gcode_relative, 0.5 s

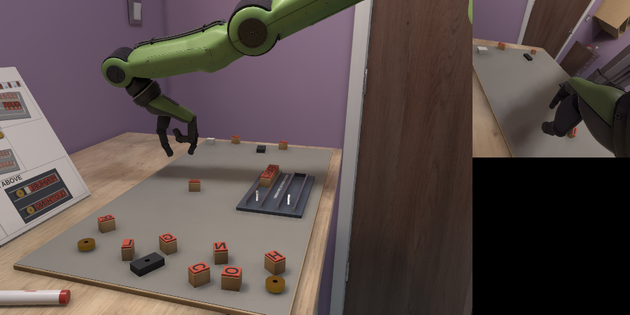R 442 -497 75, -4 -5 -100, -99 10 4, 19, tips 15 23 124, 15 71 126, 7 43 74, -10 40 66. Base. Camera 578 371 320, -28 -91 -29, -95 30 0

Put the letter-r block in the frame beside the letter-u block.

G91 G1 X-2.6 Y5.0 Z-1.5 A-0.7 B1.1 C-2.1 S18.9
